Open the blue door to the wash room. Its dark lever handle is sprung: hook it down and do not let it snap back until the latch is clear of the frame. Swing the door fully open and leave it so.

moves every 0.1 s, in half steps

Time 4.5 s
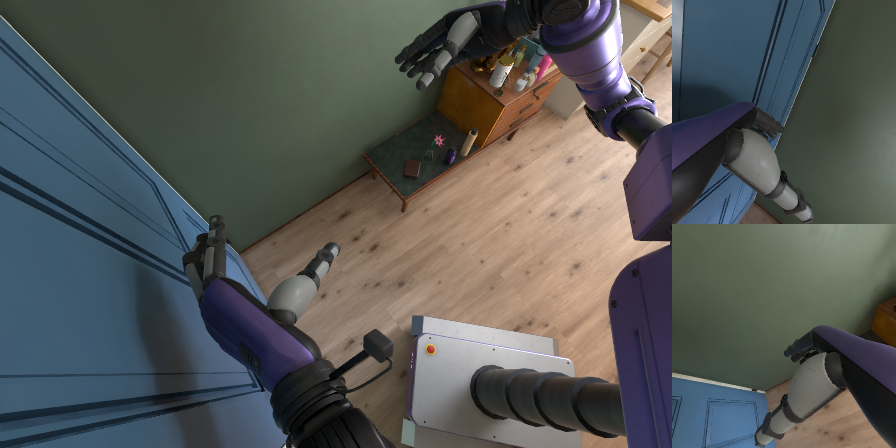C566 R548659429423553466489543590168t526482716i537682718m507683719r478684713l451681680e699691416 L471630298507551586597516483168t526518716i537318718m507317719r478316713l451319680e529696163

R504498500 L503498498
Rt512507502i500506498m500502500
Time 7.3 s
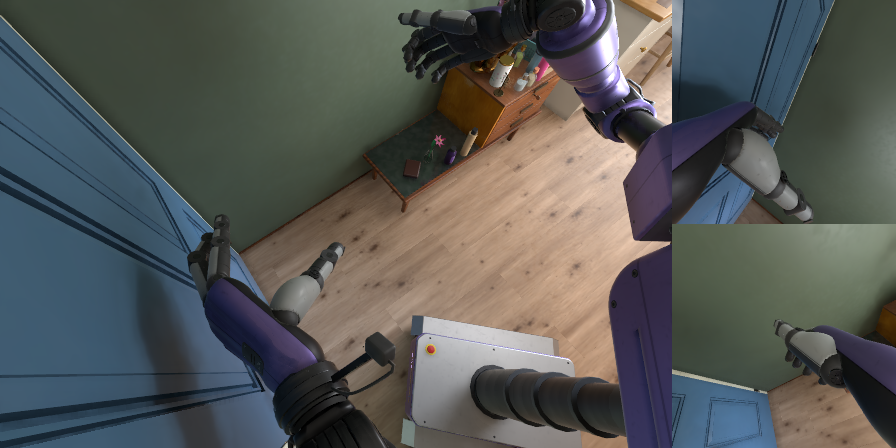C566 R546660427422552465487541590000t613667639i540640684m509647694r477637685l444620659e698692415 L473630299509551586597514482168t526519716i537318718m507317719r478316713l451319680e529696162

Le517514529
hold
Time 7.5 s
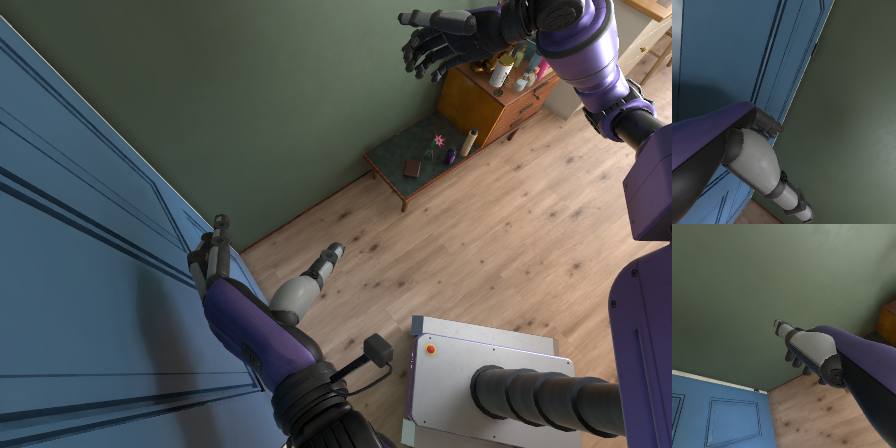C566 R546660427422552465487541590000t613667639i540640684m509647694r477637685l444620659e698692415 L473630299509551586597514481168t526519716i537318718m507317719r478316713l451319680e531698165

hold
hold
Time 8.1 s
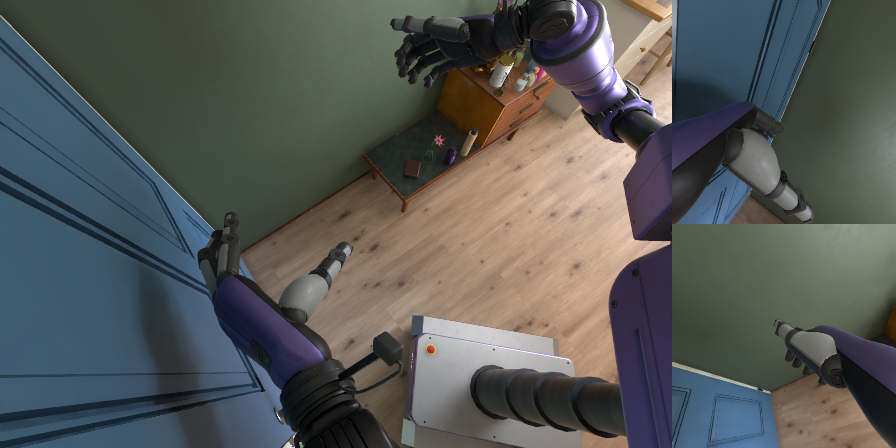C566 R539662422422551463482537591000t613667639i540640684m509647694r477637685l444620659e698692415 L478631300512550586597513479168t526519716i537317718m507317719r478316713l451319680e529696161

R441526437513490515500 L554512506499514494500e471472429
R514492508499502498500 L495498496500500500500
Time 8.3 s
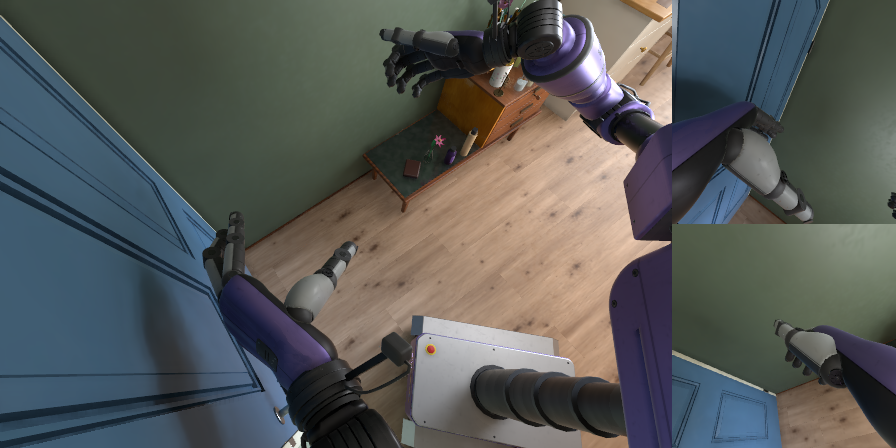C566 R534665416422550462477533592000t613667640i540640684m509647695r477637685l444620659e698694414 L479630299511550586597513479168t526519716i537318718m507317719r478316713l451319680e529696160

R543478535491508492500
L492506502
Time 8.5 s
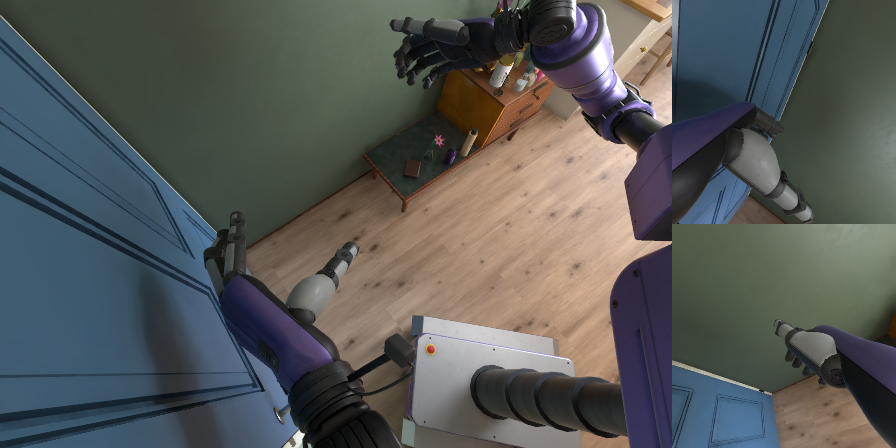C566 R540662422422551464482537591000t613667639i540641684m509647694r477637685l444620659e698693414 L479630299512550586597514479168t526519716i537318718m507317719r478316713l451319680e529696160

R494504497
hold
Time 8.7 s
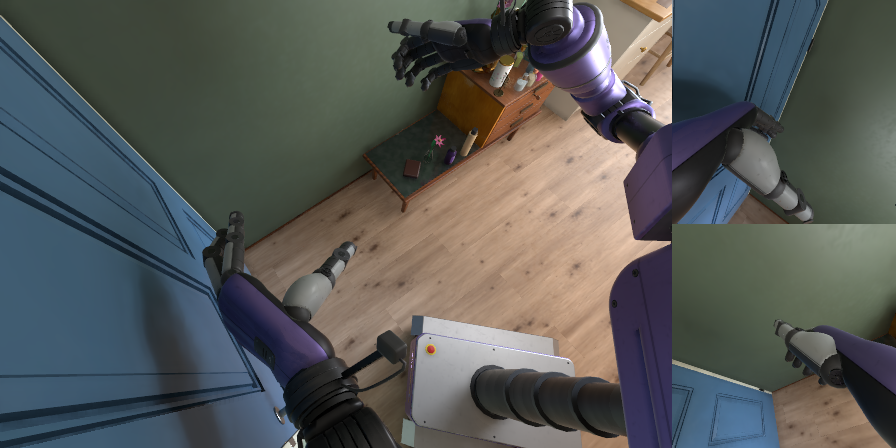C566 R539662422422551464482537591000t613667639i540641684m509647694r477637685l444620659e698692415 L478631300513551585597513478168t526519716i537318718m507317719r478316713l451319680e529696160

hold
L502498496e510510517
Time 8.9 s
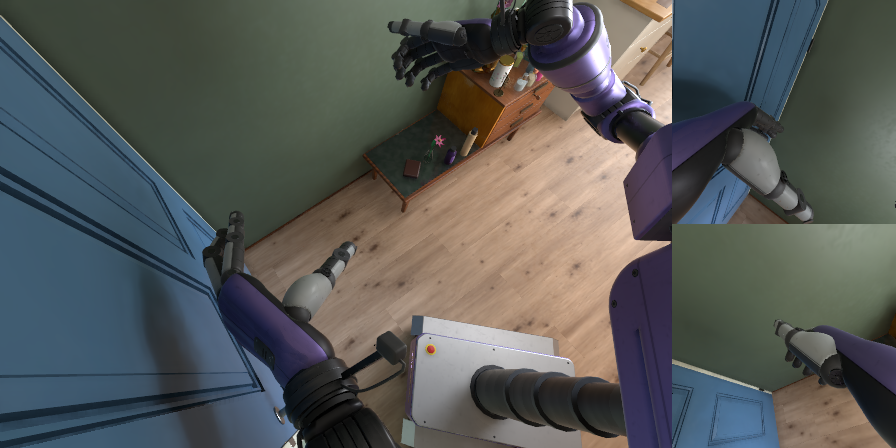C566 R539662422422551464482537591000t613667639i540641684m509647694r477637685l444620659e698692415 L478631300512551585597513478168t526519716i537318718m507317719r478316713l451319680e529696160

Le517516529
Le495494487
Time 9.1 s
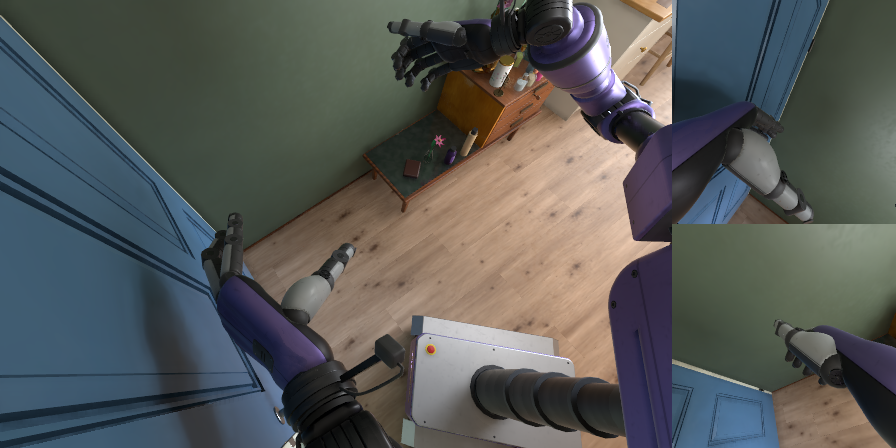C566 R539662421422551464482537591000t613667639i540641684m509647694r477637685l444620659e698693415 L478631300513550585597513478168t526519716i537317718m507317719r478316713l451319680e530698163

hold
L502496496e498498497
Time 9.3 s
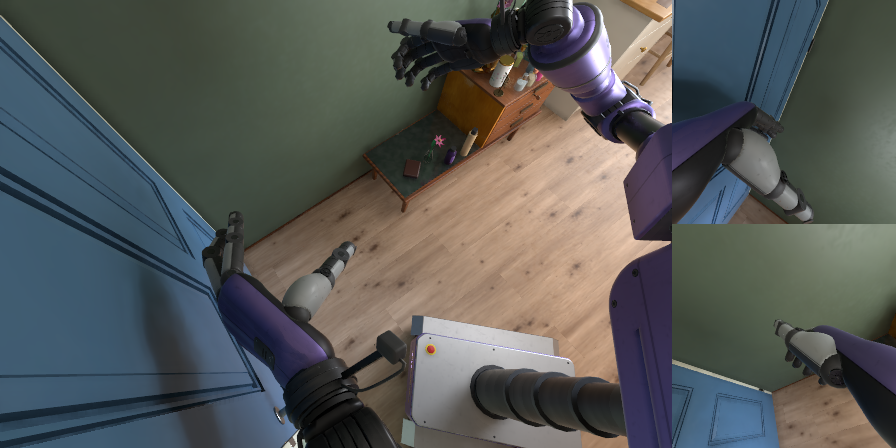C566 R539662421422551463482537591000t613667639i540641684m509647694r477637685l444620659e698692414 L478631300512551585597513478168t526519716i537318718m507317719r478316713l451319680e529696160

Le513514523
Le517516529
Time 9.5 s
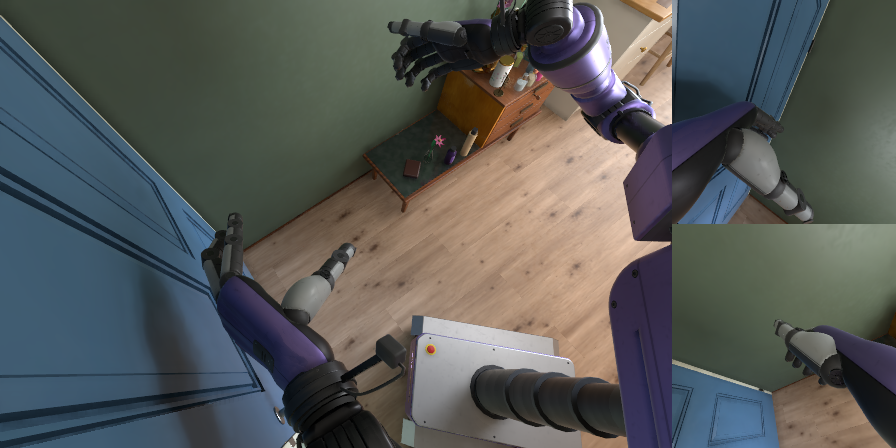C566 R539662421422551464482537591000t613667639i540641684m509647694r477637685l444620659e698693415 L478631299512550585597513478168t526519716i537318718m507317719r478316713l451319680e530697162

hold
hold
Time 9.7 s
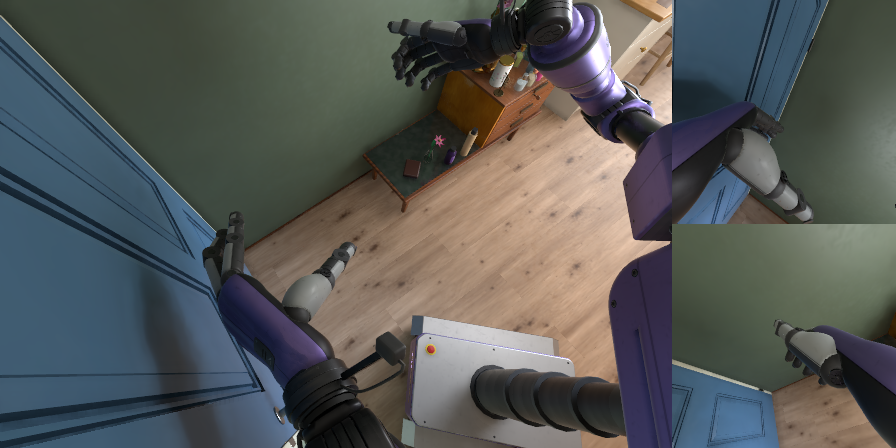C566 R539662422422551464482537591000t613667639i540641684m509647694r477637685l444620659e698692415 L478631300512551585597513478168t526519716i537318718m507317719r478316713l451319680e531699164

hold
hold
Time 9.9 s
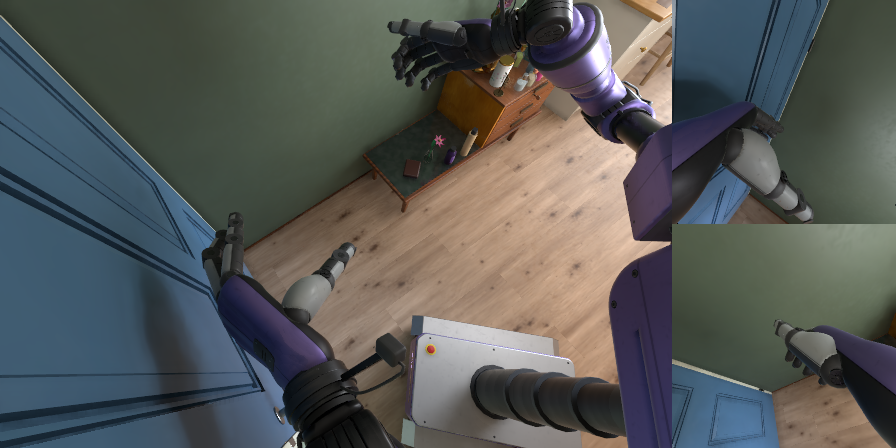C566 R539662421422551464482537591000t613667639i540641684m509647694r477637685l444620659e698692415 L478631300512551585597513478168t526519716i537318718m507317719r478316713l451319680e531699164

hold
hold
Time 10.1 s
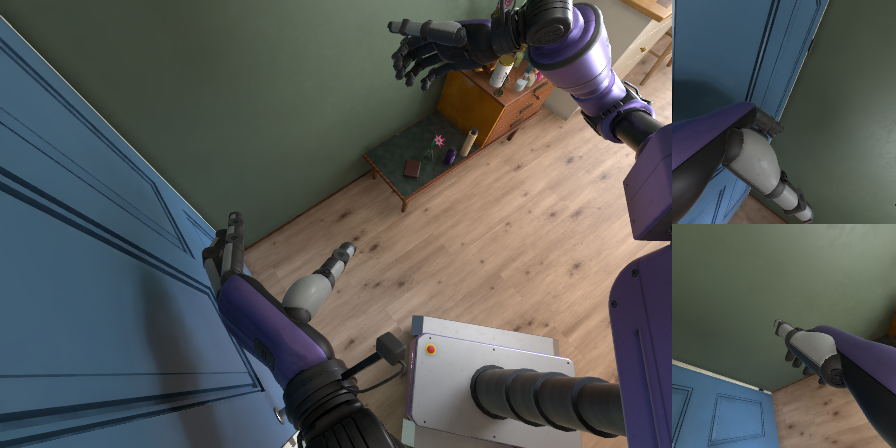C566 R539662422422551464482537591000t613667639i540641684m509647694r477637685l444620659e698692415 L478631300512551585597513478168t526519716i537318718m507317719r478316713l451319680e531699164

R496498493501500502500
R489502488502500503500
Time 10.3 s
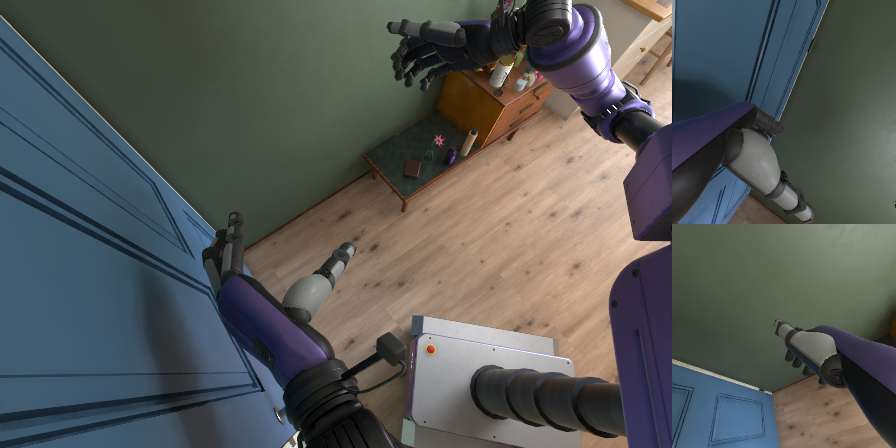C566 R538662421422551464482537591000t613667639i540641684m509647694r477637685l444620659e698693415 L478631300512551585597513478168t526519716i537318718m507317719r478316713l451319680e531698164

R483504487503500505500
R482504485502502508500
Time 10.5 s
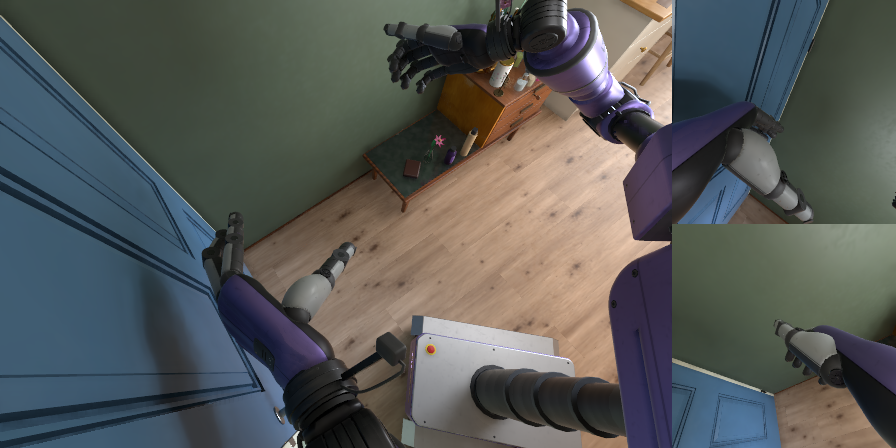C566 R536663419421550465481535592000t613667639i540641684m509647694r477637685l444620659e697693414 L478631300512551585597513479168t526519716i537318718m507317719r478316713l451319680e531698164

R479506480502502508500
R473508476503502510500
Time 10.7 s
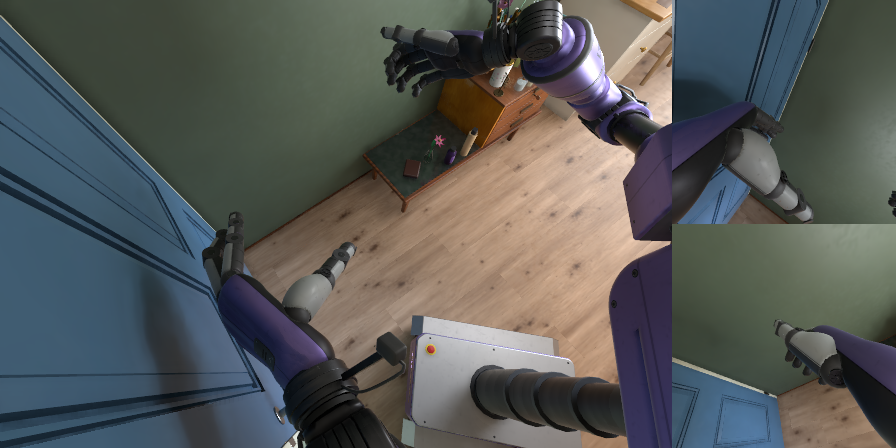C566 R533664417419548466481533592000t613667639i540641684m509647694r477637685l444620659e697694414 L478631300512551585597513479168t526519716i537318718m507317719r478316713l451319680e531698164

R465512472504502511500
R459514466505502513500
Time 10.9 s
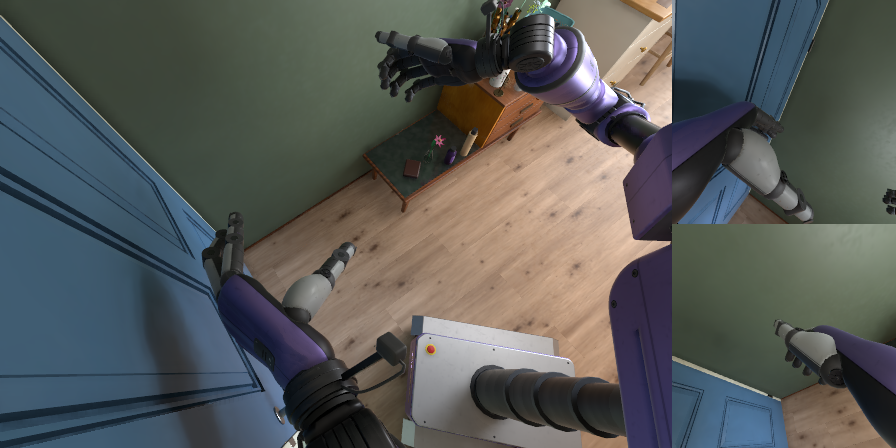C566 R528665414417545467480531593000t613667639i540641684m509647694r477637685l444620659e696695413 L478631300512551585597513479168t526519716i537318718m507317719r478316713l451319680e531698164

R456514460505502516500e471506505
R452514456505502518500e464512502
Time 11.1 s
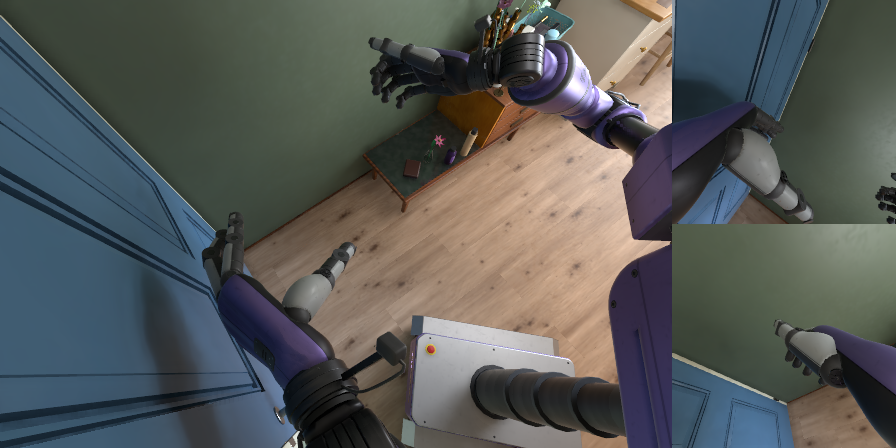C566 R522667410415542469479527594000t613667639i540641684m509647694r477637685l444620659e694697413 L478631300512551585597513479168t526519716i537318718m507317719r478316713l451319680e531698164

R448516449505502518500e453524495
R442516443505502520500e442536487
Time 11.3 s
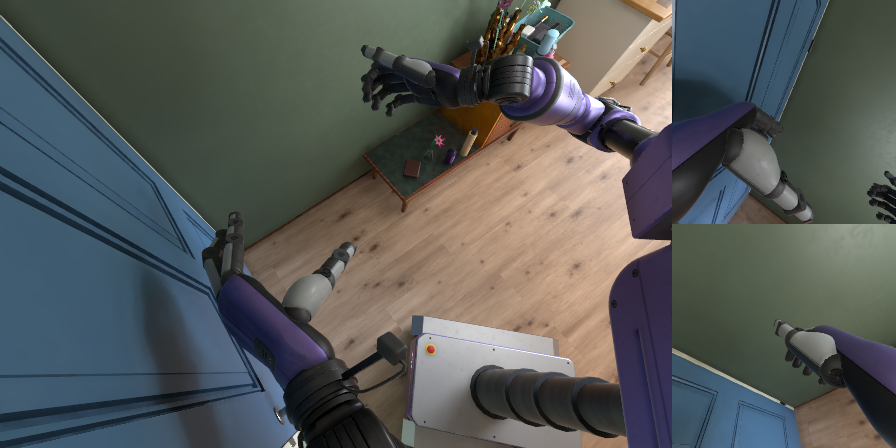C566 R515668404412537470478523595000t613667639i540641684m509647694r477637685l444620659e691700411 L478631300512551585597513479168t526519716i537318718m507317719r478316713l451319680e531698164

R438516436506500522500
R436518433507498521500
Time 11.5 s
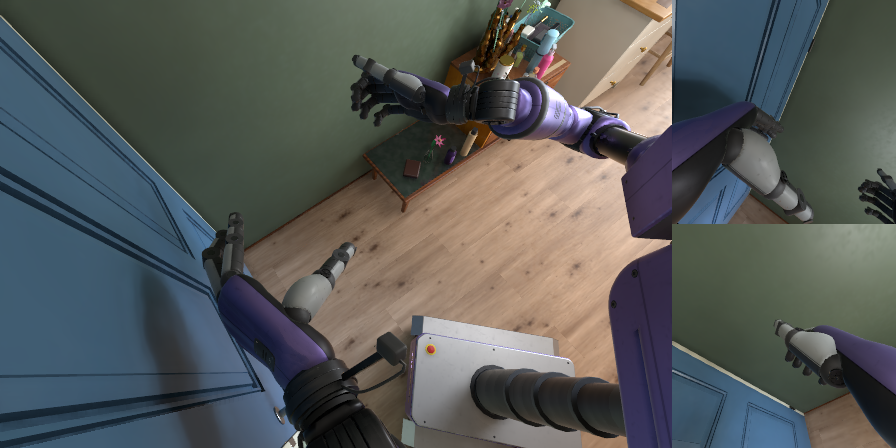C566 R507670397409531471476517595000t613667639i540640684m509647694r477637685l444620659e687705409 L478631300512551585597513479168t526519716i537318718m507317719r478316713l451319680e531699164

R436518428507496521500e426568452
R437516426506494522500e428570442
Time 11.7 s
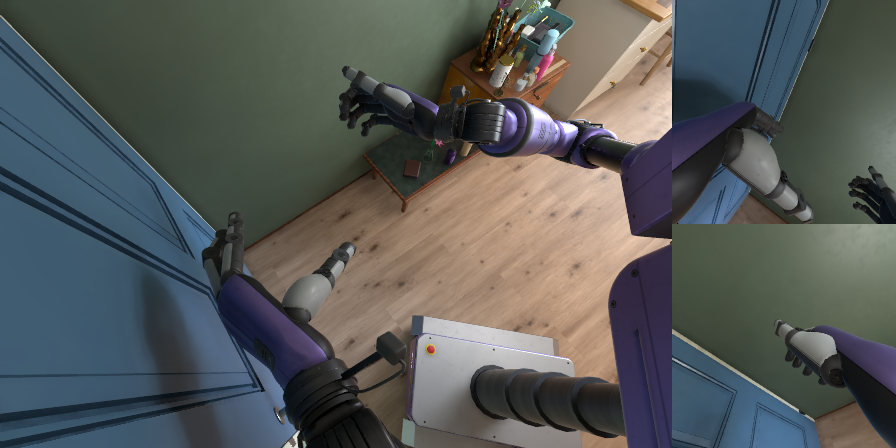C566 R500672390408525471473512596000t613667639i540640684m509647694r477637685l444620659e681712404 L478631300512551585597513479168t526519716i537318718m507317719r478316713l451319680e531698164

R440516424506494522500e430570434
R442516423506492519500e432566430
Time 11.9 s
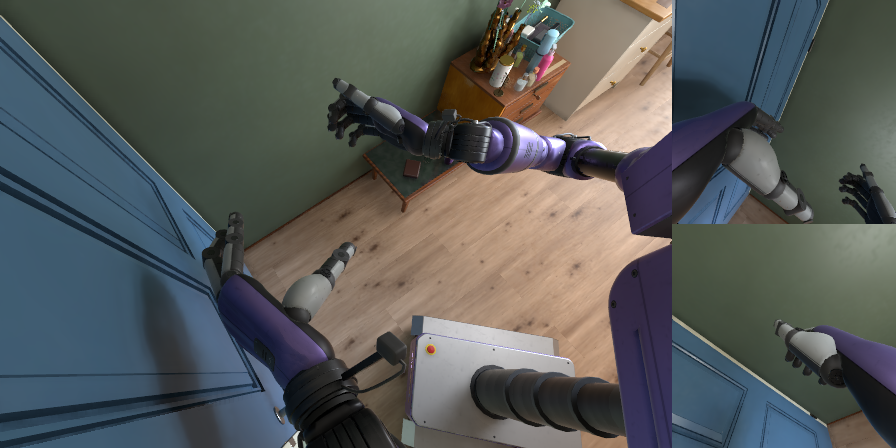C566 R492674382407519470471506595000t613667639i540640684m509647694r477637685l444620659e675719397 L478631300512551585597513479168t526519716i537318718m507317719r478316713l451319680e531698164

R443516420505492518500e436562428
R446516418505490518500e439554429
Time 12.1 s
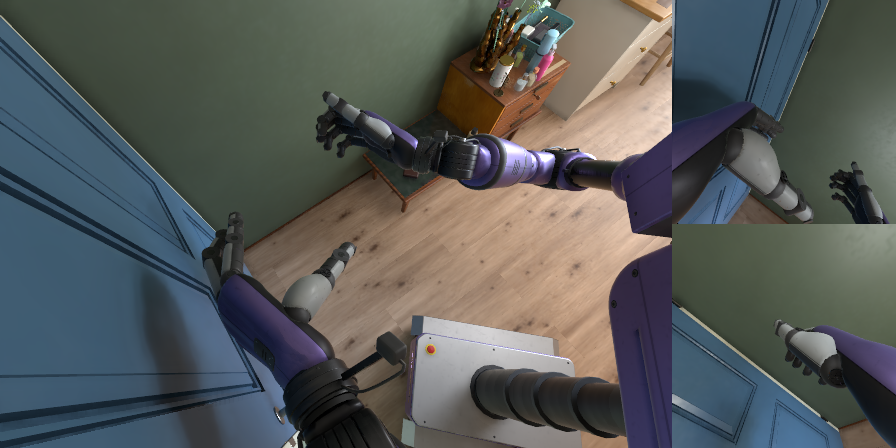C566 R485675373407514467467501594000t613667639i540640684m509647694r477637685l444620659e670726389 L478631300512551585597513479168t526519716i537318718m507317719r478316713l451319680e531698164

R448516417505488518500e444550431
R449518419507488517500e446542434
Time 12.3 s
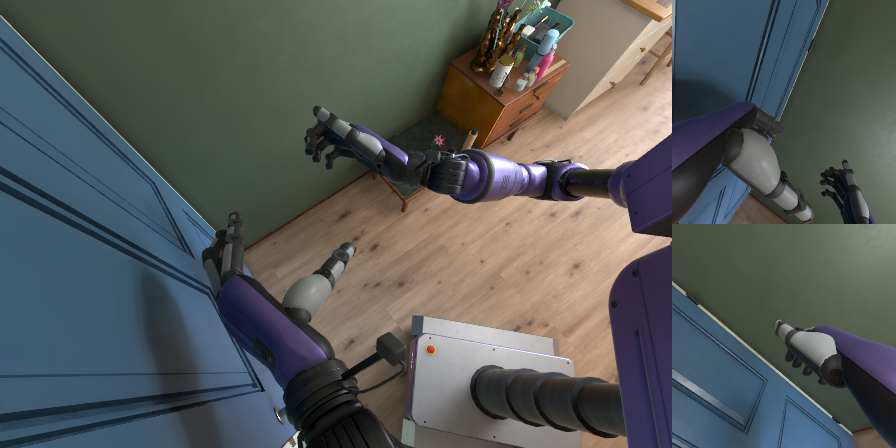C566 R479676363407509463463495593000t613667639i540640684m509647694r477637685l444620659e666731382 L478631300512551585597513479168t526519716i537318718m507317719r478316713l451319680e531698164

R451516419507488517500e446536439
R455516417506486515500e449530444
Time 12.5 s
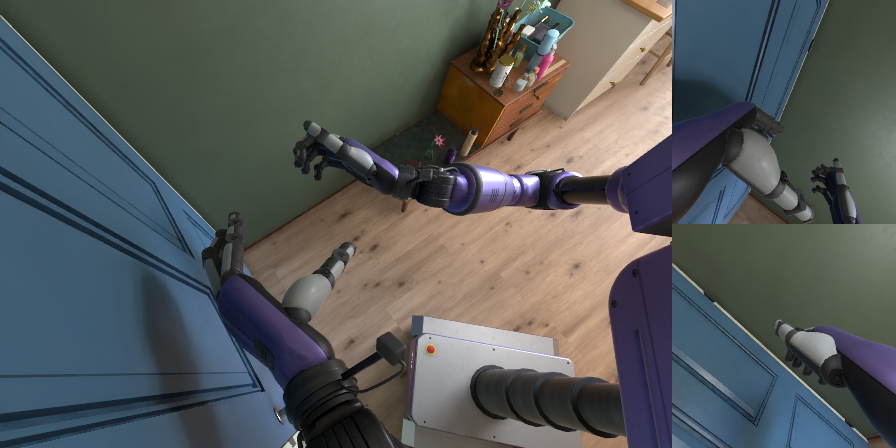C566 R473678354409505459458489590000t613667639i540640684m509647694r477637685l444620659e662735376 L478631300512551585597513479168t526519716i537318718m507317719r478316713l451319680e531698164

R458518416506486515500e448524449
R458518415508484514500e447518456
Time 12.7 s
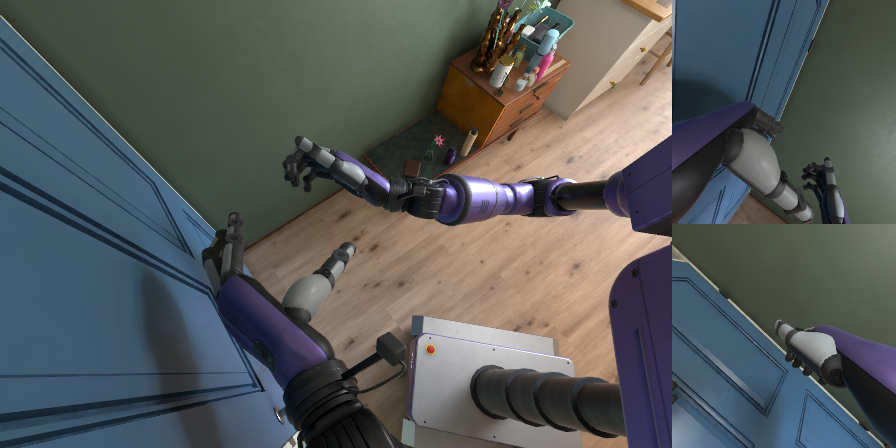C566 R468680344412502453454483587000t613667639i540640684m509647694r477637685l444620659e659737371 L478631300512551585597513479168t526519716i537318718m507317719r478316713l451319680e531698164

R462522414509482511500e449514463
R464520413509482511500e446508471
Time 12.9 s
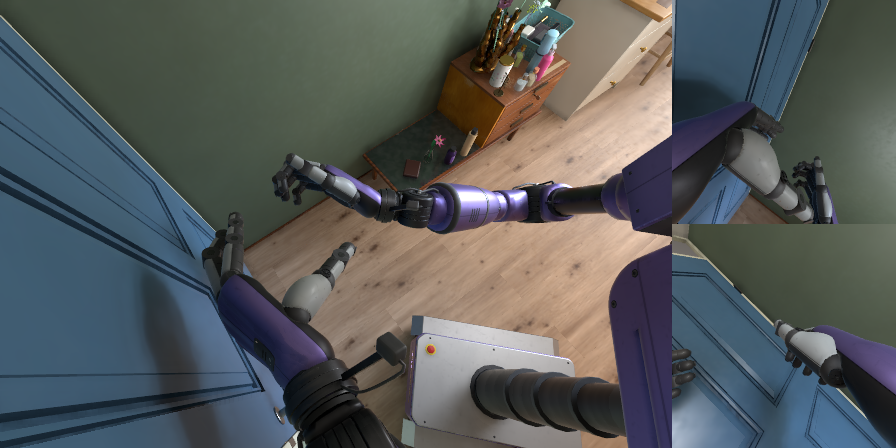C566 R464682334415499447449477583000t613667639i540640684m509647694r477637685l444620659e655739367 L478631300512551585597513479168t526519716i537318718m507317719r478316713l451319680e531698164

R468522412509482508500e447504480
R471522413509480508500
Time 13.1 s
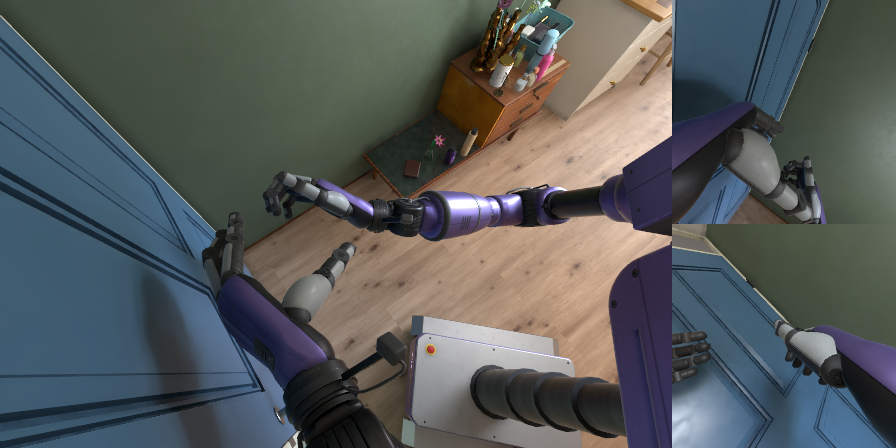C566 R460684324420498441444471577000t613667639i540640684m509647694r477637685l444620659e651740364 L478631300512551585597513479168t526519716i537318718m507317719r478316713l451319680e531698164

R475524413511478507500
R478528413513476506500
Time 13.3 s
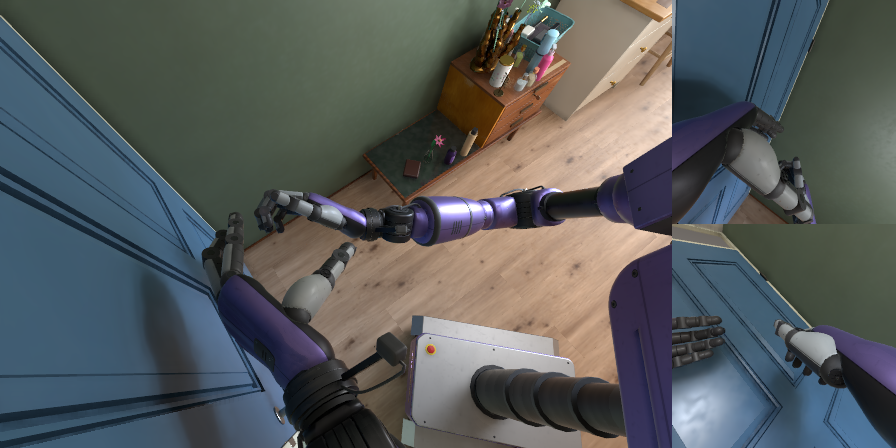C566 R457687314426498433438465570000t613667639i540640684m509647694r477637685l444620659e647740363 L478631300512551585597513479168t526519716i537318718m507317719r478316713l451319680e531698164

R482530413513474506500
R488532415515472505500
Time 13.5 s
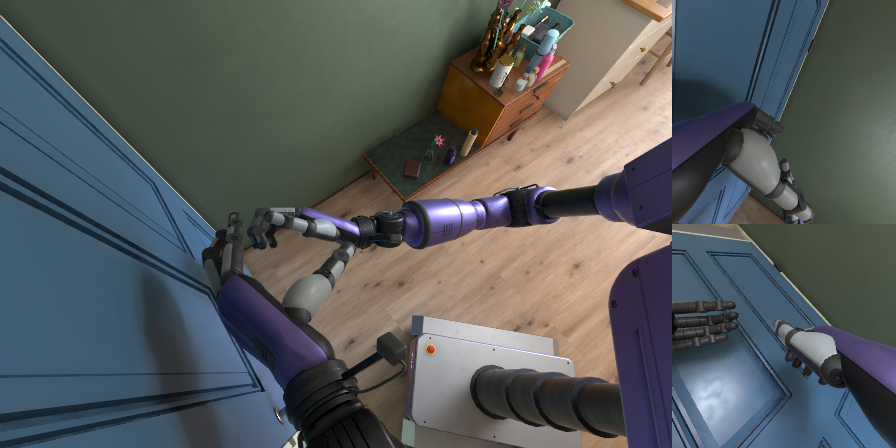C566 R456691303433499426432459561000t613667639i540640684m509647694r477637685l444620659e642739364 L478631300512551585597513479168t526519716i537318718m507317719r478316713l451319680e531698164

R494534418516472504500
R501534426516472504500
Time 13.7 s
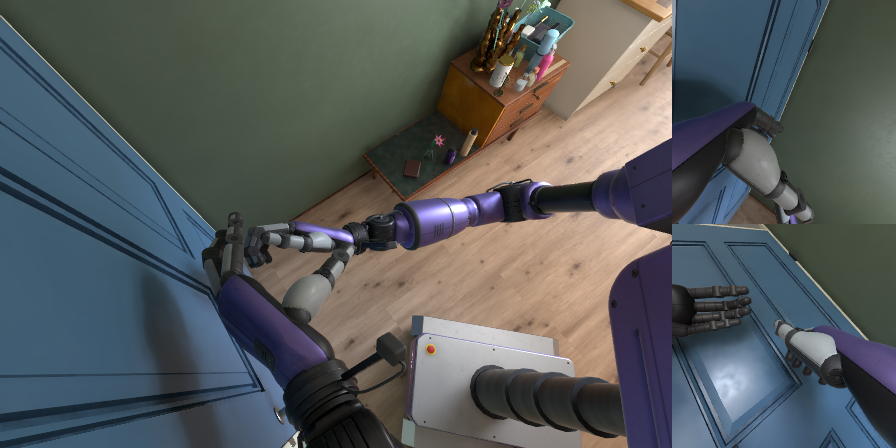C566 R455694296440501420429455553000t613667639i540640684m509647694r477637685l444620659e637736367 L478631300512551585597513479168t526519716i537318718m507317719r478316713l451319680e531699164

R508534433515474503500
R510532441515476503500e442462540
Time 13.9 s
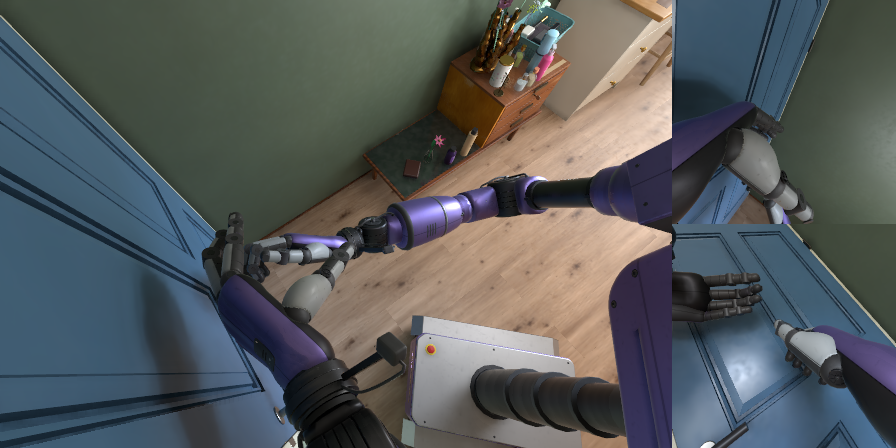C566 R457699286450505413424449541000t613667639i540640684m509647694r477637685l444620659e633733371 L478631300512551585597513479168t526519716i537318718m507317719r478316713l451319680e531699164

R515530450514476501500e446462538
R516530459514478501500
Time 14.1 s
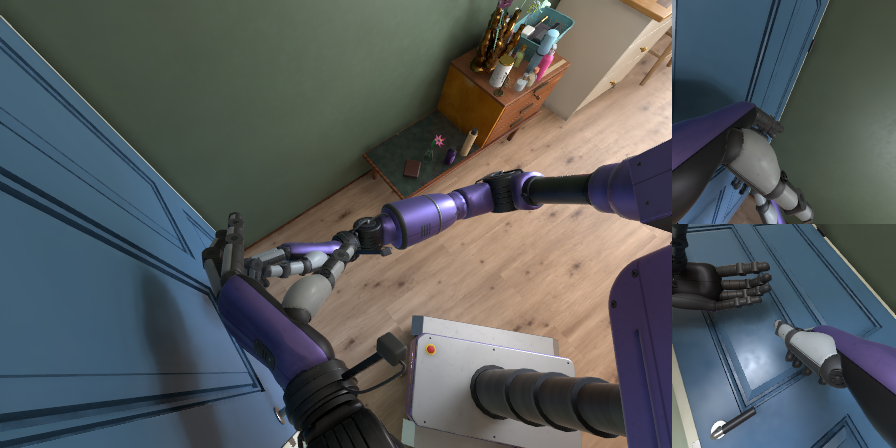C566 R458703280458508409421447531000t613667639i540640684m509647694r477637685l444620659e629730374 L478631300512551585597513479168t526519716i537318718m507317719r478316713l451319680e531699164

R516526468514480501500
R518522471513482499500
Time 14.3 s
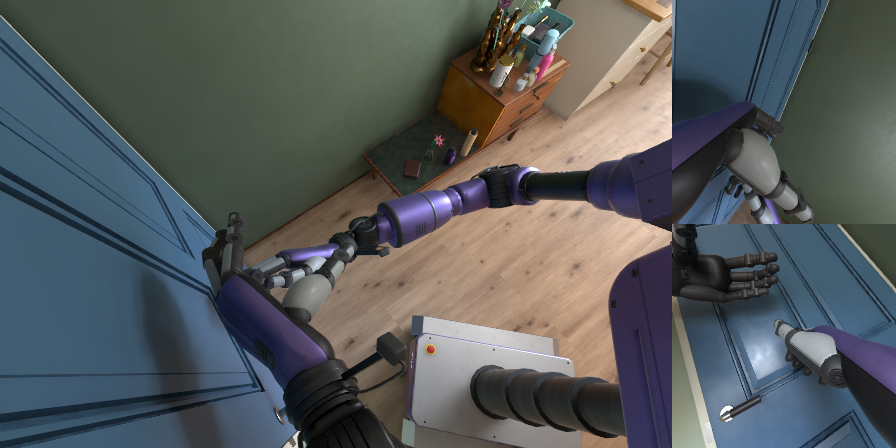C566 R460706276465512407420444523000t613667639i540640684m509647694r477637685l444620659e626727377 L478631300512551585597513479168t526519716i537318718m507317719r478316713l451319680e531699164

R518520478512486500500
R515518482510488501500
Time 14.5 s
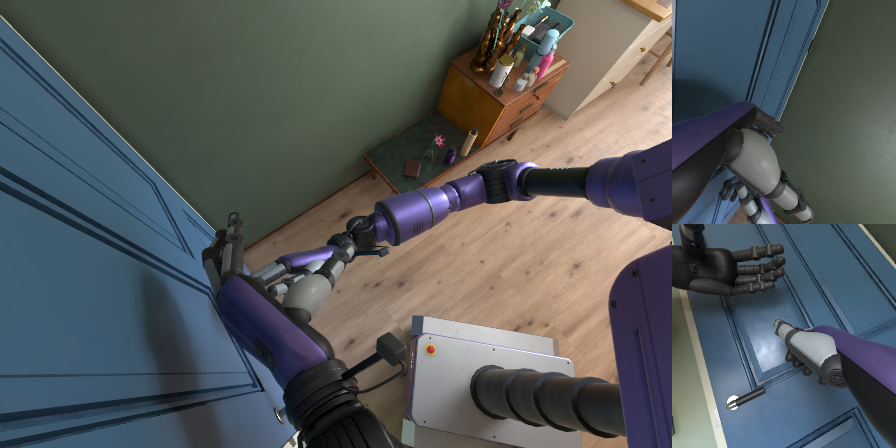C566 R462709274470515406419443517000t613667639i540640684m509647694r477637685l444620659e623724380 L478631300512551585597513479168t526519716i537318718m507317719r478316713l451319680e531699164

R514514488507490500500
R511510491506490499500
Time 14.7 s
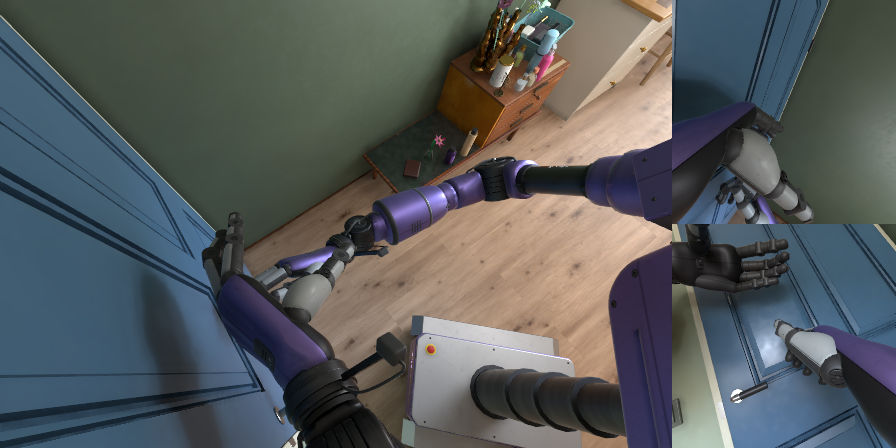C566 R464711272474517405419443512000t613667639i540640684m509647694r477637685l444620659e622723382 L478631300512551585597513479168t526519716i537318718m507317719r478316713l451319680e531699164

R510508494506492499500
R508504493504494500500
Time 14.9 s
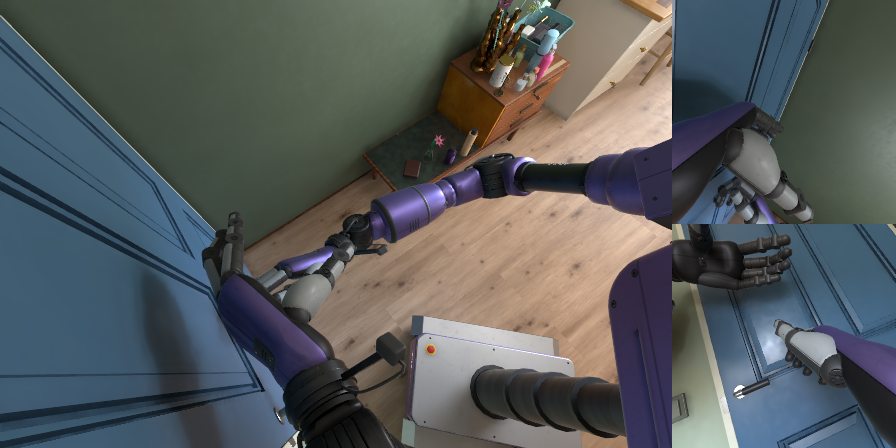C566 R465712271477519405418443509000t613667639i540640684m509647694r477637685l444620659e620721383 L478631300512551585597513479168t526519716i537318718m507317719r478316713l451319680e531699164

R507502496
hold
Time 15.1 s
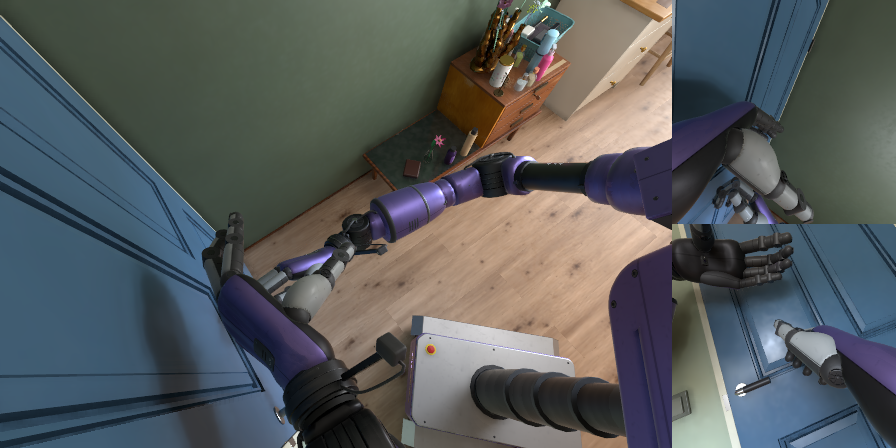C566 R465712271477519404418443508000t613667639i540640684m509647694r477637685l444620659e620720384 L478631300512551585597513479168t526519716i537318718m507317719r478316713l451319680e531699164

hold
R502498499
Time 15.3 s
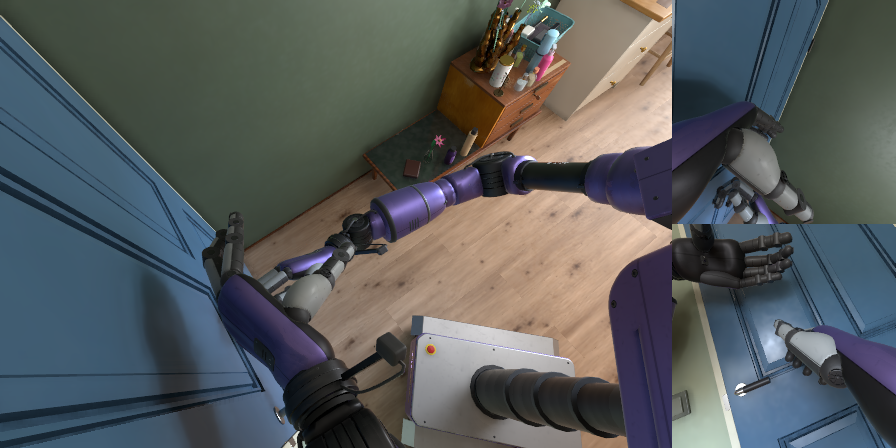C566 R465712271477519405418443508000t613667639i540640684m509647694r477637685l444620659e620720384 L478631300512551585597513478168t526519716i537318718m507317719r478316713l451319680e531699164

hold
R503498498501500502500
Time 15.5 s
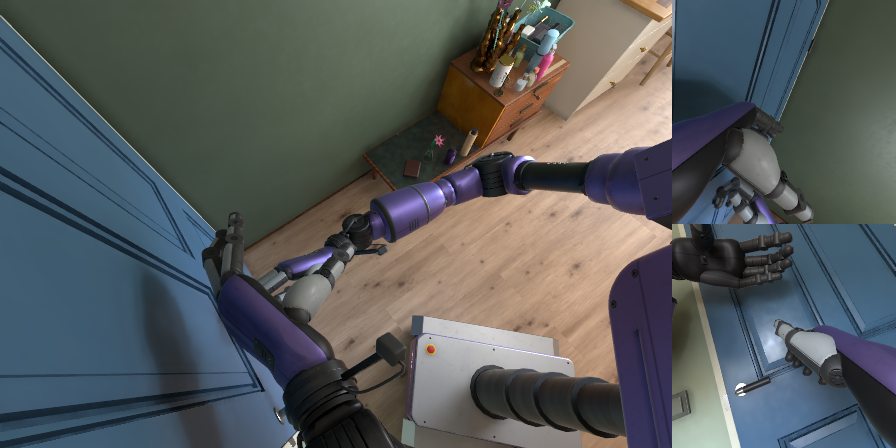C566 R465712271477519405418443508000t613667639i540640684m509647694r477637685l444620659e620720384 L478631300512551585597513478168t526519716i537318718m507317719r478316713l451319680e531698164

R503496498
R503496498
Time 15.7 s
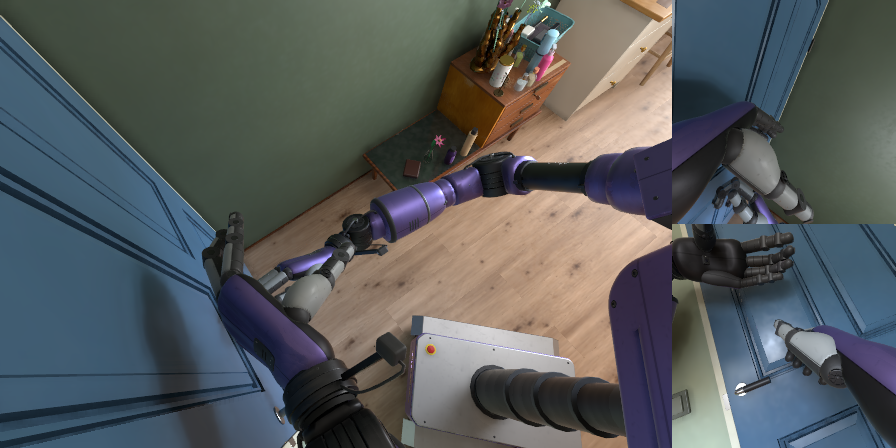C566 R465712271477519405419442508000t613667639i540640684m509647694r477637685l444620659e620720384 L478631300512551585597513478168t526519716i537318718m507317719r478316713l451319680e531698164

hold
hold
hold
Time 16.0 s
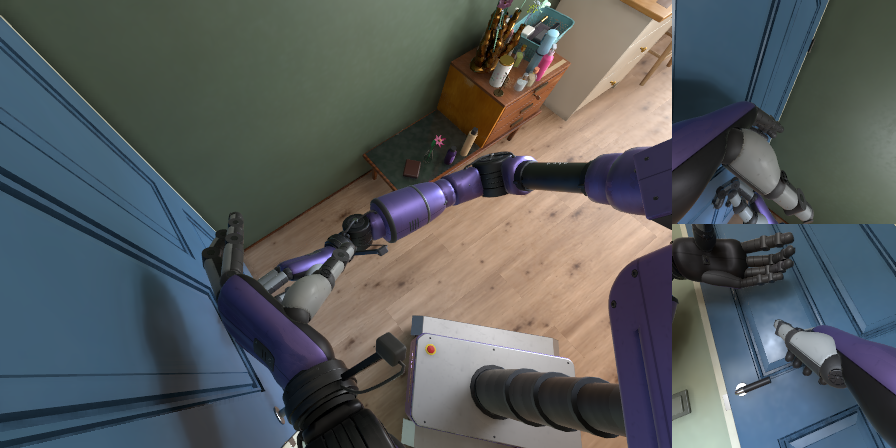C566 R465712271477520405419442508000t613667639i540640684m509647694r477637685l444620659e620720384 L478631300512551585597513478168t526519716i537318718m507317719r478316713l451319680e531698164

Le508506514
Le519514533
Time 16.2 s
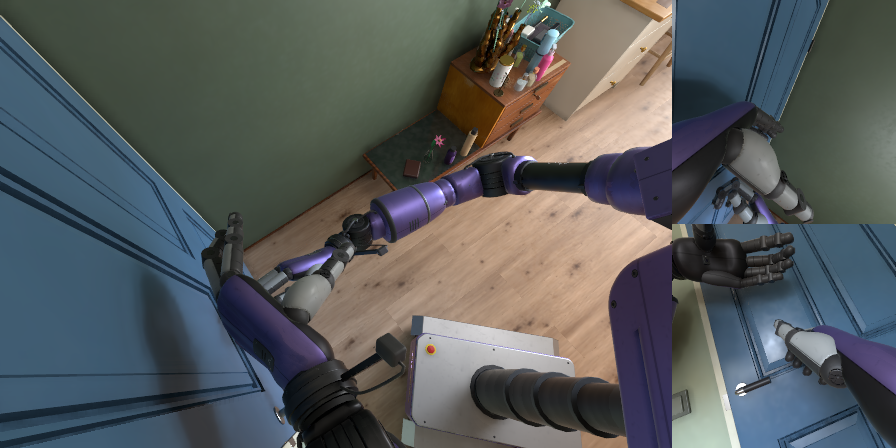C566 R465712271477520405419442508000t613667639i540640684m509647694r477637685l444620659e620720384 L478631300512550585597513478168t526519716i537318718m507317719r478316713l451319680e532699166

Le528518544
Le531518549
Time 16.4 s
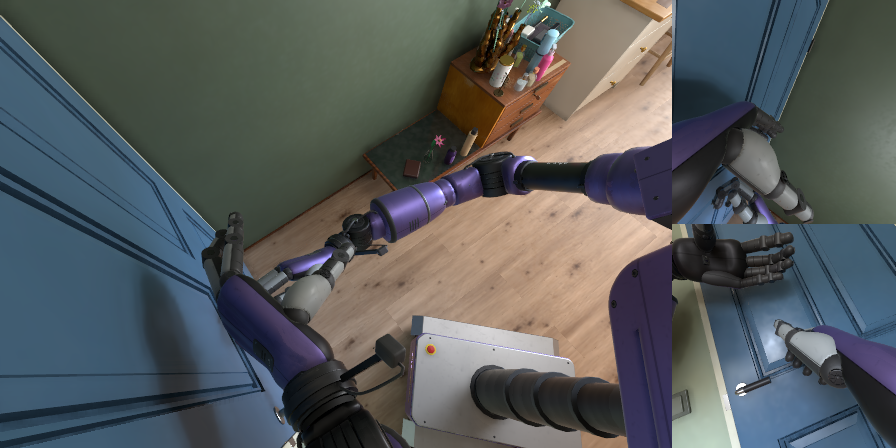C566 R465712271477519405419442508000t613667639i540640684m509647694r477637685l444620659e620720384 L478631300513550585597513478168t526519716i537318718m507317719r478316713l451319680e535701170

Le529516550
Le526512545
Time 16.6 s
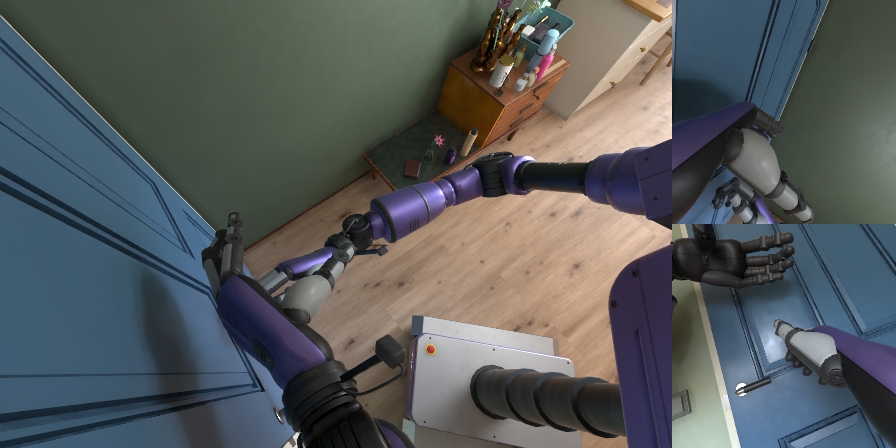C566 R465712271477519405419442508000t613667639i540640684m509647694r477637685l444620659e620720384 L478631300513550586597513478168t526519716i537318718m507317719r478316713l451319680e538703176

hold
hold
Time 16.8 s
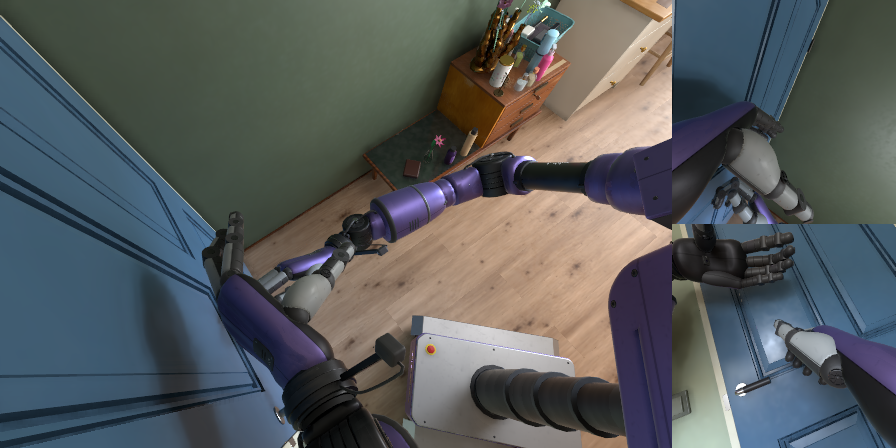C566 R465712271477519405419442508000t613667639i540640684m509647694r477637685l444620659e620720384 L478631300513550585597513478168t526519716i537318718m507317719r478316713l451319680e540704179

hold
hold
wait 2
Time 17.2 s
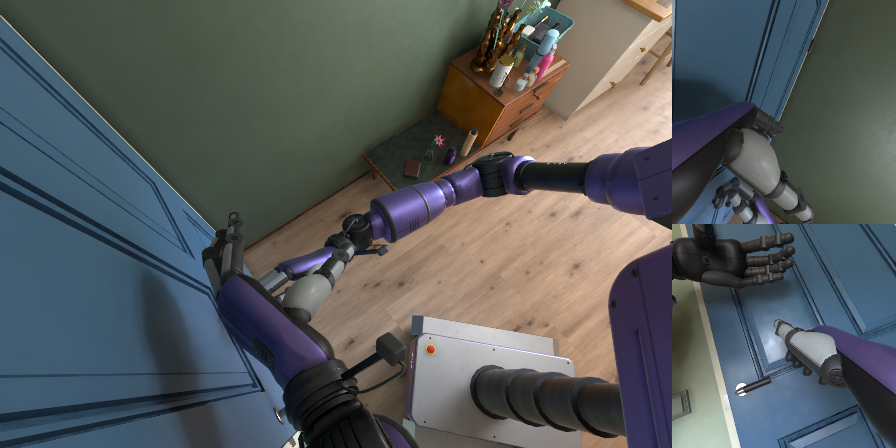C566 R465712271477519405419442508000t613667639i540640684m509647694r477637685l444620659e620720384 L478631300512551585597513478168t526519716i537318718m507317719r478316713l451319680e540704179

L504494500
L507488500500502504500
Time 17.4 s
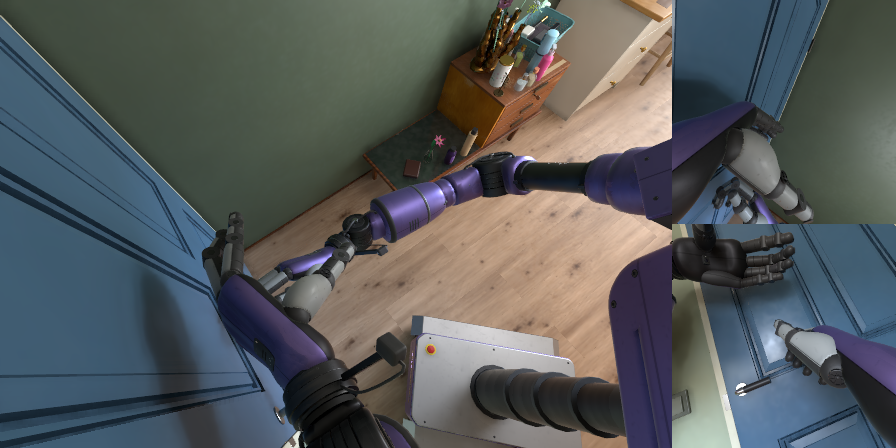C566 R465712271477519405419442508000t613667639i540640684m509647694r477637685l444620659e620720384 L478631300512550585597513478168t526519716i537318718m507317719r478316713l451319680e540704179

L512480505501504509500
L516472507503504512500e486492483
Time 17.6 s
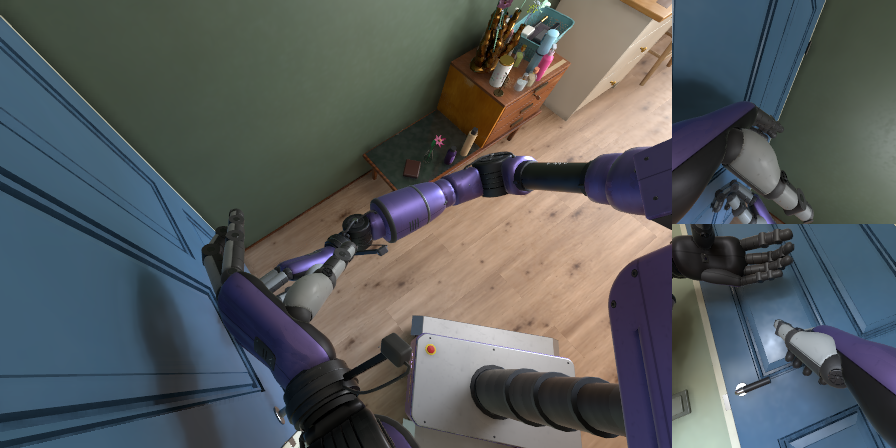C566 R465712271477519405419442508000t613667639i540640684m509647694r477637685l444620659e620720384 L479629300512551585596516477168t526519716i537318718m507317719r478316713l451319680e540703179

L521464509505506516500e481488474
L526458508505508520500e479486471
